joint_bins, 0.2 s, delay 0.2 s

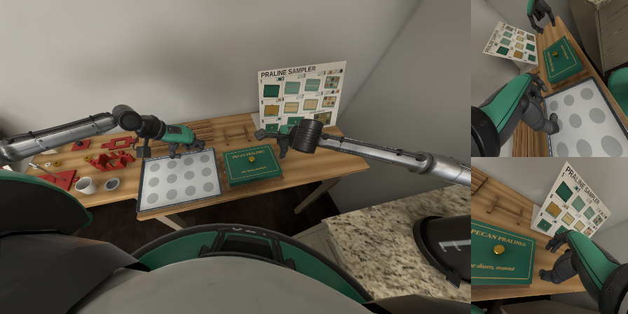R joints 64 48 -88 121 27 -76 79, 437 -107 158, 4 -4 -100, 100 1 4, 48, tips 15 15 125, 24 77 126, 6 78 125, -10 40 66, -21 39 60. L joints 23 76 -43 121 84 -46 -26, 368 216 153, 0 1 -100, -51 86 1, 35, tips 15 -12 111, 15 -81 112, 6 -44 74, -10 -40 66, -21 -39 60. Torso joints 424. Base. Head 8 56. Camera 73 9 611, 56 8 -83, 14 -99 0

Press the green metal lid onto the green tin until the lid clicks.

129 142 132 130 135 137 119 126 128 128 128 128 128 128 128 128 128 128 128 128 128 128 128 128 128 128 128 128 128 128 94 128 128 128 128 128 128 128 128 128 128 128 128 128 128 128 128 128 128 128 128 128
